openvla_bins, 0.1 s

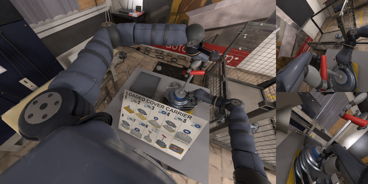R 347 48 643, -34 25 91, -64 -77 -2, 3, tips 16 38 124, 24 56 125, 6 56 125, -10 40 66, -21 39 60. L 299 -108 509, 0 59 81, -93 30 -22, 78, tips 21 -1 125, 22 -93 126, 6 -93 125, -10 -41 64, -21 -39 58. Base. Head 38 54. Camera 1356, 0 -59 -81

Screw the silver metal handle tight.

128 128 128 128 128 128 31 128 128 128 128 128 128 128 128 128 128 128 128 128 128 128 129 128 128 128 136 139 204 128 128 128 128 128 128 128 128 128 128 128 128 128 128 128 128 128 128 128 128
